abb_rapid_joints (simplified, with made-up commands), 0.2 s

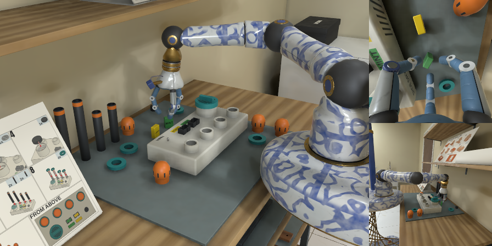R joints 48 84 86 79 -81 81 69, 627 -74 887, 7 9 -99, 78 -63 0, 42, tips 0 -29 147, 25 14 147, -25 14 147. Torso joints 559. Base. Camera -78 880 1433, 50 -74 -45, -84 -55 -2
MoveAbsJ [48.2,84.4,85.9,78.6,-81.4,80.9,68.5], v10, fine, tool0;
g_MoveTo 41.9;
Set_thumb [0.0,-29.2,146.7];
Set_index [25.2,14.0,146.8];
Set_middle [-25.2,14.0,146.7];
Set_torso [558.6];
Set_base [0.0,0.0,0.0];

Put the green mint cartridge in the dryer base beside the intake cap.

MoveAbsJ [47.9,85.0,85.1,77.8,-81.7,80.3,66.1], v20, fine, tool0;
g_MoveTo 42.5;
Set_thumb [0.0,-29.5,147.1];
Set_index [25.5,14.1,146.9];
Set_middle [-25.6,14.1,146.8];
Set_base [0.1,0.0,0.0];
